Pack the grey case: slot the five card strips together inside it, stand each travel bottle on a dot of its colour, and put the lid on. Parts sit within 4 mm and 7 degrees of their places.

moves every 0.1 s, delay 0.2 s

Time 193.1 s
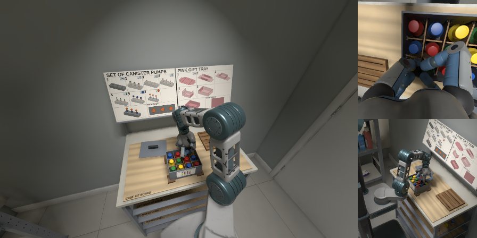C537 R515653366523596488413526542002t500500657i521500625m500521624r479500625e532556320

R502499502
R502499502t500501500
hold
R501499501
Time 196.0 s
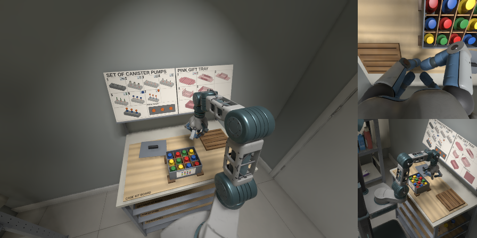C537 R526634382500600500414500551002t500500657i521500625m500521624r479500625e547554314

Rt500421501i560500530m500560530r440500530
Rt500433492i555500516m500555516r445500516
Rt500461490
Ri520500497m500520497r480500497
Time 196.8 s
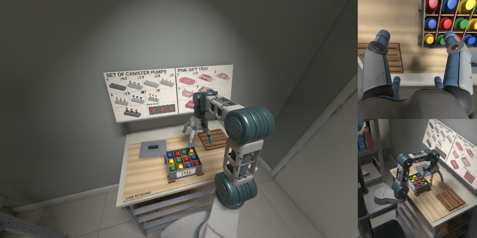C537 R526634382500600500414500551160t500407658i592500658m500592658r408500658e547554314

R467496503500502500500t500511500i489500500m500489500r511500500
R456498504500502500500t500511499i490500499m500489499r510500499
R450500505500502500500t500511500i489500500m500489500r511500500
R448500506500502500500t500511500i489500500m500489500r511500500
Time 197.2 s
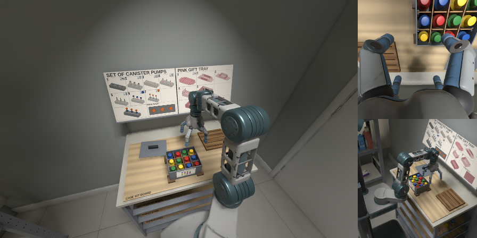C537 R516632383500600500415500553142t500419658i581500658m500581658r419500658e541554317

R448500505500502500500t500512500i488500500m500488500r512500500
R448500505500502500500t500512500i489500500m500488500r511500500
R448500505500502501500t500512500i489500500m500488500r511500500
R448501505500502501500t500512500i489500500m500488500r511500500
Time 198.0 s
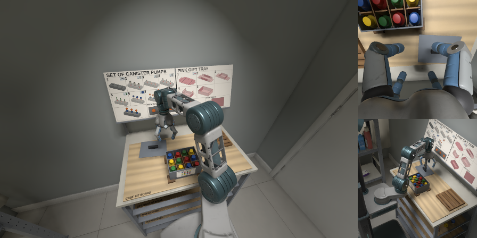C537 R472633387501600499419501558086t500449658i555500658m500554658r445500658e513561331

R466519504500502500500t500513500i488500500m500488500r512500500
R475518503t500512500i487500500m500487500r513500500
R484513501501501501500t500506500i487500500m500489500r513500500
R491508501t500504500i494500500m500494500r506500500
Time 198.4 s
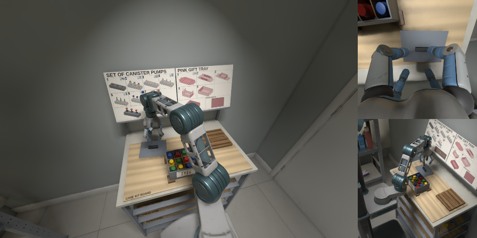C537 R455640388501600499420501561057t500464658i542500658m500540658r458500658e502566335

Rt500501500m500499500
Rt500506498i493500497m500493497r507500497
Rt500501500i497500500m500498500r503500500
Rt500499500i498500500r502500500
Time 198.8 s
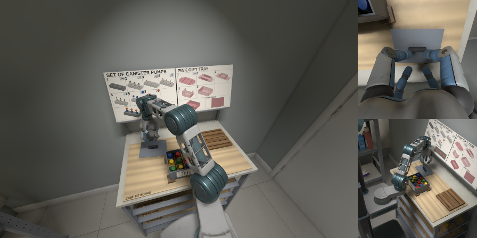C537 R452643389500600500421500561044t500469658i533500658m500532658r467500658e500567336

hold
R500500500
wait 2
R500509500
R500518500
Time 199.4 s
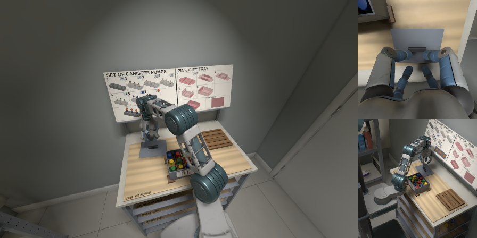C537 R452643389500600500421500561042t500469657i530500657m500530658r470500657e500567336

R501524500
R501525499
R500525499
R500525500
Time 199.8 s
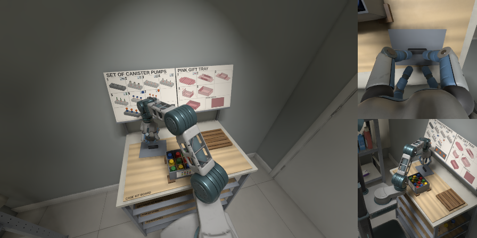C537 R452651389500600500421500561042t500469657i530500657m500530658r470500657e499568337

R500524500
R501522500
R500517500
R500512500e500505503
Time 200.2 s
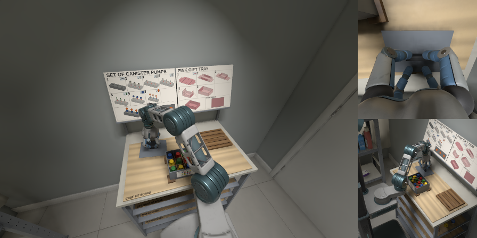C537 R452662388500600500421500561042t500469657i530500657m500530658r470500657e498571339

R500506500e501505503
hold
hold
hold
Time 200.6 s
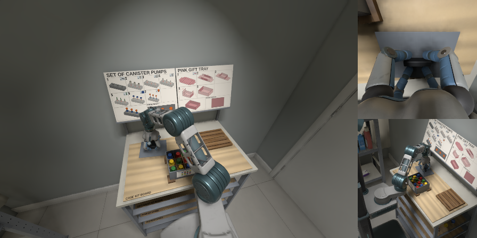C537 R452666389500600500421500561042t500469657i530500657m500530658r470500657e498573340

Rt500505500i495500500m500495500r505500500
hold
Rt500505500i495500500m500494500r505500500
Rt500505500i495500500m500494500r505500500
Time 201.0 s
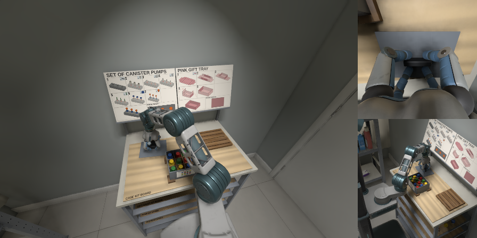C537 R452666389500600500421500561038t500471657i529500658m500529658r471500658e498572340

Rt500505500i495500500m500494500r505500500
Rt500505500i495500500m500494500r505500500
Rt500500499i499500500m500499500r502500500
Rt500509496i486500494m500486493r514500494
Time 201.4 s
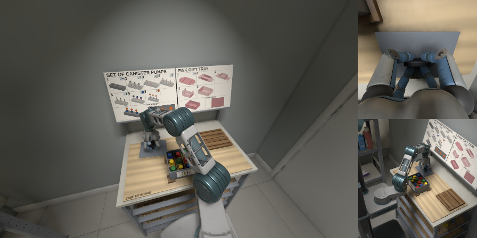C537 R452666389500600500421500561026t500477658i523500658m500523658r477500658e498572340

Rt500518491i473500485m500473484r527500485
Rt500524486i464500476m500464475r535500476
Rt500522487i466500477m500465477
Rr533500478
Ri467500478
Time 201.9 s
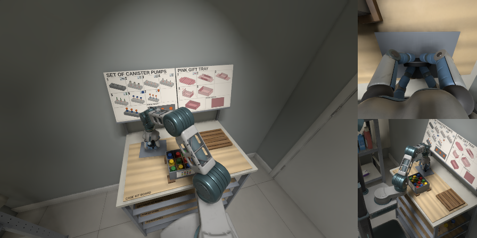C537 R452666389500600500421500561021t500480656i520500657m500520657r480500657e498572340

hold
R500493499
R500482499
R500468500500499500500
R501454500500498500500
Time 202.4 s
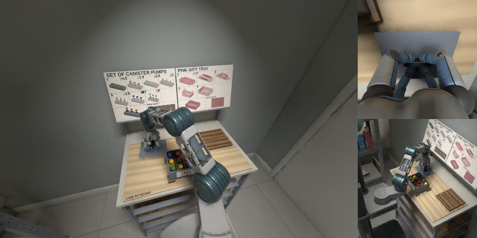C537 R452664388500600500421500561021t500480656i520500657m500520657r480500657e499571339

R505448497500498500500
R513448491500498499500
R525459483500497499500
R537476475500497500500
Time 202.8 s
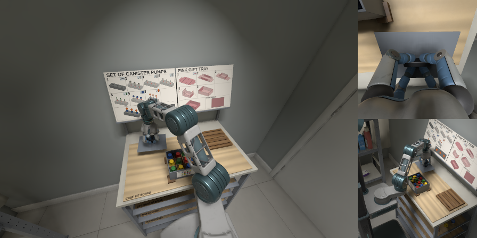C537 R454645388500600500419500559021t500480656i520500657m500520657r480500657e503565334

R546490470499498500500
R548496469499498500500
R547499468499498500500
R548501468499498499500
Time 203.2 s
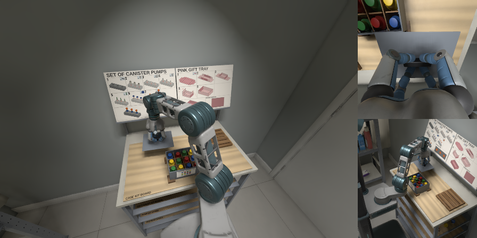C537 R469636377500600501417499556021t500480656i520500657m500520657r480500657e520557323

R548502468499498499500
R547504469499498500500
R542506472499498500500
R535508477499498499500
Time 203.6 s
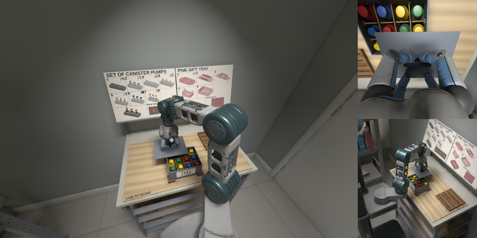C537 R489637364500600501416499553021t500480656i520500657m500520657r480500657e538553309

R525508483
R516505489
R509502494
hold
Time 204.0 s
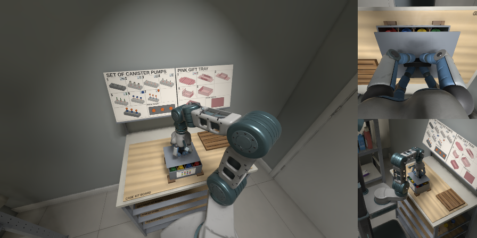C537 R503640355500600500414500552021t500480656i520500657m500520657r480500657e547553302

hold
hold
Rt500520489
R500500500
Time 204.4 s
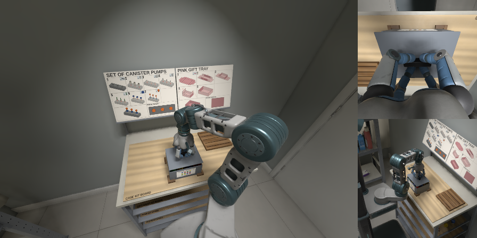C537 R504640354500600500414500552021t500480656i520500657m500520657r480500657e548553301

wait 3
R500503500503500500500
R500506500506500499500
R500507499
R500506499
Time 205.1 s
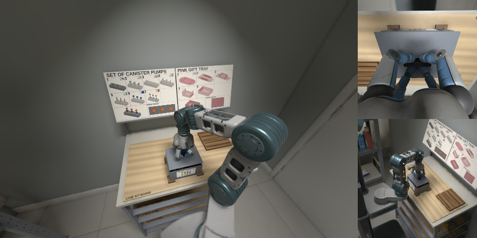C537 R504641354501600502414499552021t500480656i520500657m500520657r480500657e548553300

R499504499
R498502497
R499503498499500501500
R500504501498500501500
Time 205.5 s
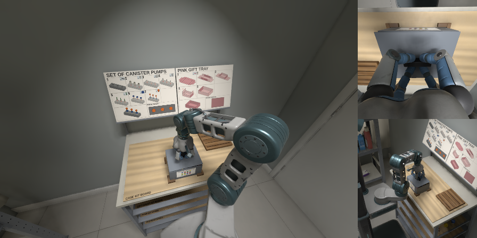C537 R504644354501600505414498552021t500480656i520500657m500520657r480500657e548553300

R501506502497500501500
R501506502497500501500
R501503501498500501500
hold
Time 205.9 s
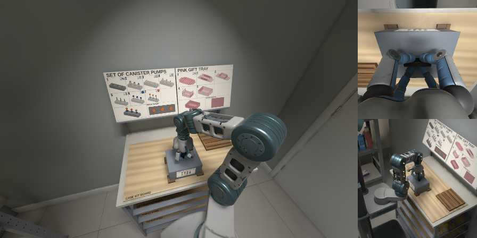C537 R504646354500600502414499552021t500480656i520500657m500520657r480500657e547553302

hold
R500501500t500515492i474500484m500474484r526500484
Rt500505498i491500496m500491496r509500496
Rt500499500i501500500m500501500r499500500
Rt500497500i503500500m500503500r497500500
Rt500495500i505500500m500505500r495500500
Rt500484501i516500500m500517500r484500500
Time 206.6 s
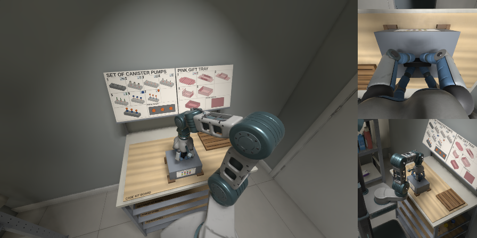C537 R504646354499600501414499552025t500478656i523500657m500522657r478500657e547553303

Rt500482501i518500500m500519500r482500500
Rt500488501i512500500m500513500r487500500
Rt500497500i504500500m500504500r496500500
Rt500502500
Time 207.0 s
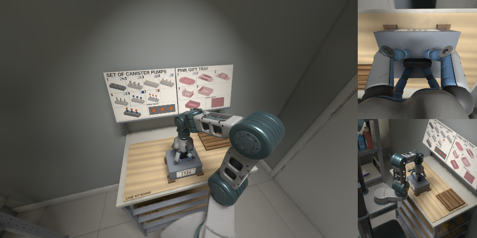C537 R504646354499600501414499552059t500461657i538500657m500539657r462500657e546553303

hold
Rm500499500
hold
R500499500
R500496500
R500487500
R501476500
R503465501
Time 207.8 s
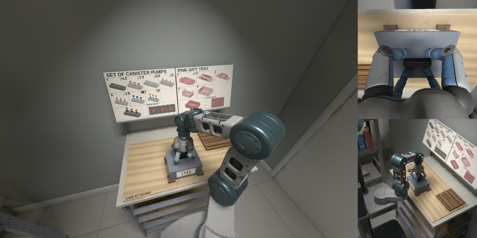C537 R504645354499600501414499552056t500463657i538500657m500538657r463500657e547553302

R505459502e510501493
R508460502
R511466502
R509476502
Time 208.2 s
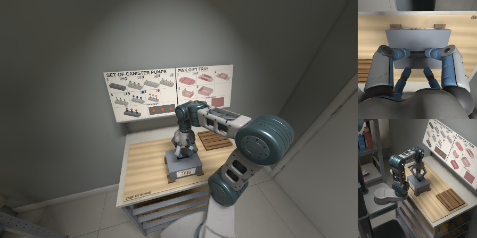C537 R506630355499600501414499552056t500463657i538500657m500538657r463500657e551553298

R506486502
R503494501
hold
R500500500
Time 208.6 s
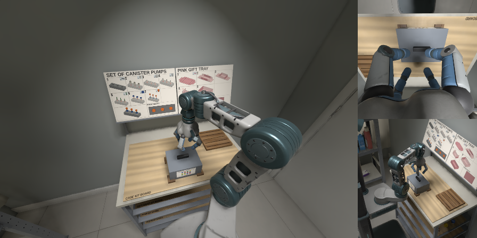C537 R509621355499600501414499552056t500463657i538500657m500538657r463500657e552553297

hold
hold
hold
hold
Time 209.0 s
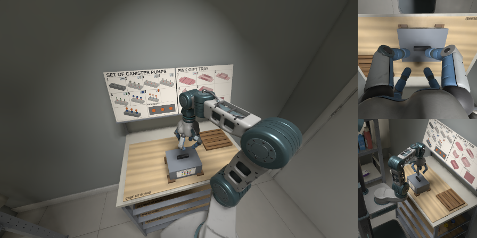C537 R509621356499600501414499552056t500463657i538500657m500538657r463500657e552553297

hold
hold
hold
hold
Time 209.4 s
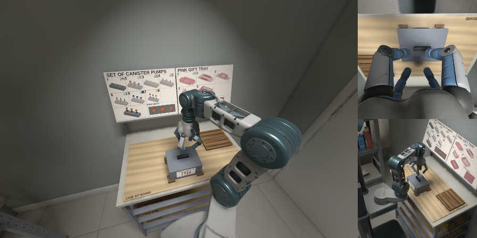C537 R509621356499600501414499552056t500463657i538500657m500538657r463500657e552553297

done
